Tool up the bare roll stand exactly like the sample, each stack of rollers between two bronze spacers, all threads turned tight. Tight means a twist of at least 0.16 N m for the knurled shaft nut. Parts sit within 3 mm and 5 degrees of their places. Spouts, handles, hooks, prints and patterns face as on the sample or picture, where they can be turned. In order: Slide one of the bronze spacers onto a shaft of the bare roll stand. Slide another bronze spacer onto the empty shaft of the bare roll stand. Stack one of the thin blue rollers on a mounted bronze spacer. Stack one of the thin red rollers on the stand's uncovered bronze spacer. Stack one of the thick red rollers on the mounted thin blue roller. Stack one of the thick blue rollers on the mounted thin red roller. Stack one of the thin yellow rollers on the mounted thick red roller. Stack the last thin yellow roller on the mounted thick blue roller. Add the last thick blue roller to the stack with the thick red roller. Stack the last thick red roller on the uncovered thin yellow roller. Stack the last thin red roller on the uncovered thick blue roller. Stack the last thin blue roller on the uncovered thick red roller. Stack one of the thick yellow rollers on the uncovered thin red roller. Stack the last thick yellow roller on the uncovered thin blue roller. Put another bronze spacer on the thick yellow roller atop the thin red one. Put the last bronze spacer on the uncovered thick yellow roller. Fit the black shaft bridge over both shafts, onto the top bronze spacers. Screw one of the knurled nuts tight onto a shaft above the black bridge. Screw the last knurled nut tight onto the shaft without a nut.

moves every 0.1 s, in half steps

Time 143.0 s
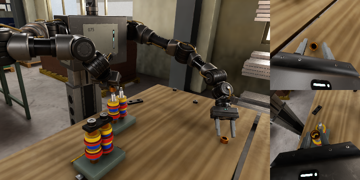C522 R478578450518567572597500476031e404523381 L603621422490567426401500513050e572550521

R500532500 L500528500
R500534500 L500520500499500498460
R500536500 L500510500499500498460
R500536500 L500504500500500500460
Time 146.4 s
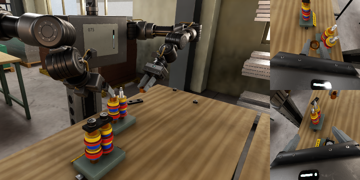C522 R468566407518567572597500477110e396506383 L507578450443567453437500578031e582521534

L388472536500526500500
L395478534500526500500
L418494527500520500500
L446506516501512502500e486500469
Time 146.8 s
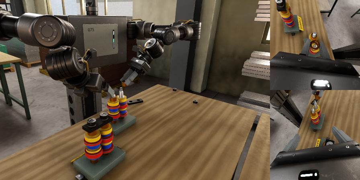C522 R467566407518567572597500477110e396506383 L487574456436567463450501587031e577519524

L475510507501506502500
hold
L501500502
hold
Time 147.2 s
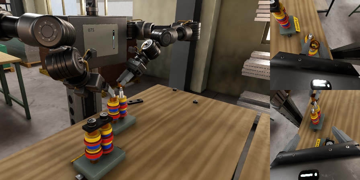C522 R468566407518567572597500477110e396506383 L484575457435567465453500588031e576519522

hold
L501510502
L501520502
L501528502
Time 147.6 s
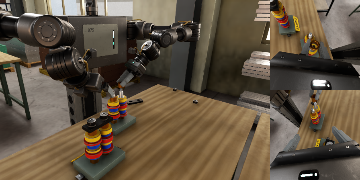C522 R467566407518567572597500477110e396506383 L484577458435567465453500588031e577521522

L501528502
L501532502
L500532500
L500536500
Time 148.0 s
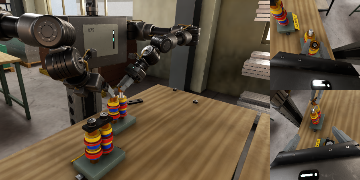C522 R468566407518567572597500477110e396506383 L484583458434567465453500588031e577526522

L500538500
L500532500
L502520499500500500513
L503510501
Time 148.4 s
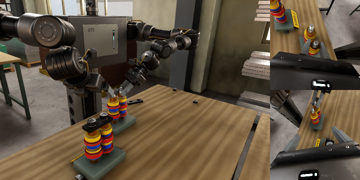C522 R468566407518567572597500477110e396506383 L484589458434567465453500588031e576531522

hold
hold
L500500500
hold
hold
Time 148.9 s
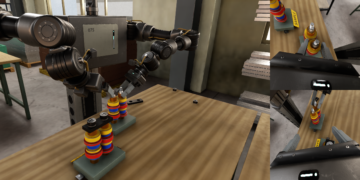C522 R468566407518567572597500477110e396506383 L484589458435567465453500588044e576531522

L511492506
L525482514
L550464524
L567450530500500500503
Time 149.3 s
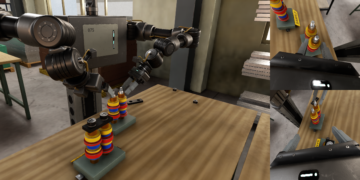C522 R468567407518567572597500477110e396506383 L490585461435567465452500588044e579528526

L580438530e530446578
L583436528e526442580
L583436522500500500500
L578440515
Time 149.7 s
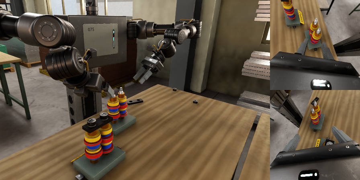C522 R468566407518567572597500477110e396506383 L506573466435567464452500588047e584518542

L562450506
L544464503
L521482498
hold
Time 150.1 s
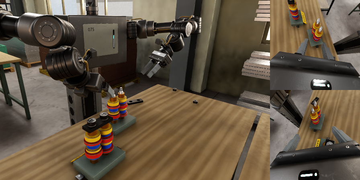C522 R468566407518567572597500477110e396506383 L514566466435567465452500588047e585513549

L500500500
hold
hold
hold
B499500499
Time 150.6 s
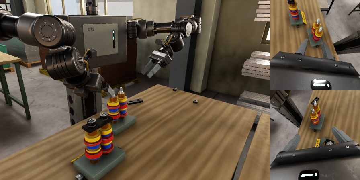C522 R468566407518567572597500477110e396506383 L514566466435567465452500588047e585513549

B490500490
B475501475
L493496503 B460501460
R483494507 B453502454
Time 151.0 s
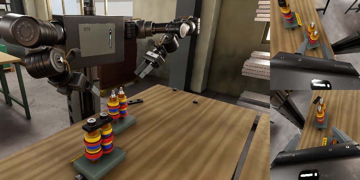C522 R451567412523567571595501469110e380506392 L502567467432567470460499591047e580513546

B457502458
B469501469
R513504495 B485500488
R524508489 L521510488
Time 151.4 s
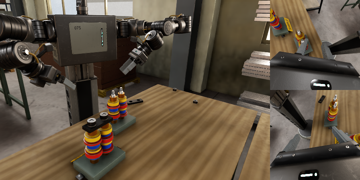C522 R432566422529567568592499462110e358506408 L487566473430567475467501594047e571513542

hold
hold
hold
hold
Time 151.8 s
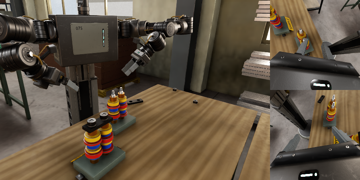C522 R433566421529567569593500462110e359506408 L488566472430567475466500594047e572513543

hold
hold
R503502498
hold
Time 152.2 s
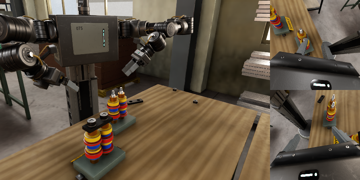C522 R434567421528567569592500462110e359506408 L489567472430567475466500594047e572513543

hold
R502502520500502500460 L515508522501500495500
R513508539500506500460 L537520541504500486500
R522514570500512500460 L557532564508500477500
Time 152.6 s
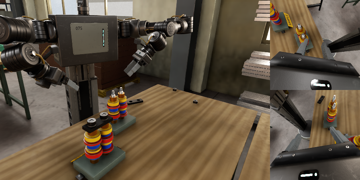C522 R435568425530567568592500460091e357508408 L493569477434571476466500594047e572513546

R527516595500516500460 L568536579511500471500
R531520611500518500472 L580542595515500462500
R536522615500518500500 L590548605517500453500e505460553
R540524615502520499500 L599552609519494448500e499460547
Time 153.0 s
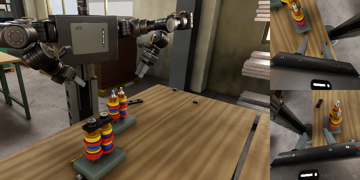C522 R441572446537567564586500450056e351517408 L508577495455588483466500594047e574508556

R544526613502520499500 L601552608521484449500e502470545
R546528612502520499500 L596548604523466452500e500478537
R547530611500520500500 L588542597523448459500
R551532609499520498500e580532487 L578538584521436468500e501490530
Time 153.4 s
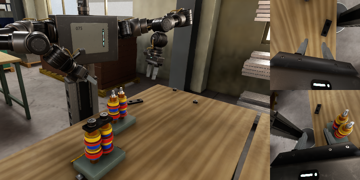C522 R450577468545567559579500439056e358523406 L526586515485598490444500583047e575503565

R556534606499520498500e600534489 L568532574519428477500e497480527
R561536603502520499500e621540493 L559528563516424484500e492460523
R565540599502520499500e635548503 L549524557513424490500e492462526
R569542592500520500500 L544522553510424494500e497486534
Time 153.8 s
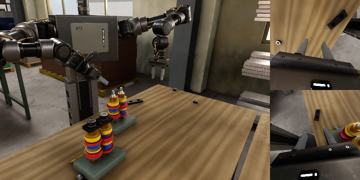C522 R462584487553567552570500429056e379531405 L537592527498600496411500545047e574498571

R574546589500520500500 L541522552507422496500e502508547
R582550582500520500500 L540524551505422497500
R588550577499520498500 L539524549504424500500
R588554569499520498500 L538522547503422501500
